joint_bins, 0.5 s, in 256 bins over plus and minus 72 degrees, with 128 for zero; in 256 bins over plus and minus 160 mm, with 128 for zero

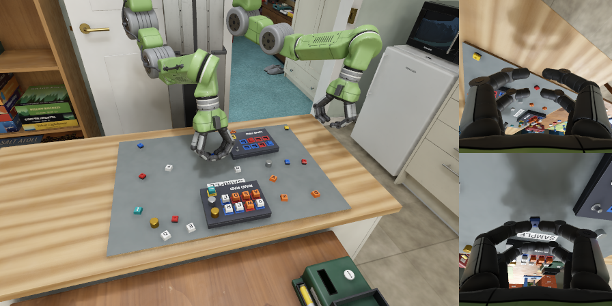R joints -23 -6 51 67 140 115 58, 546 -10 56, 30 8 -95, -28 96 0, 9, tips 19 -12 131, 18 12 131, -18 6 130, -18 -6 129. L joints 31 -14 82 39 144 136 -45, 484 372 99, 13 -20 -97, 84 54 0, 17, tips 18 17 131, 18 -16 130, -18 -16 130, -18 16 130. Torso joints 731. Base. Camera 1118 -107 546, -76 18 -63, 20 98 4

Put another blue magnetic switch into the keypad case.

101 139 125 119 114 132 163 0 128 130 127 128 125 126 128 125 126 128 131 125 128 128 128 128 128 128 128 35 128 128 128 128 128 128 128 128 128 128 128 128 128 128 128 128
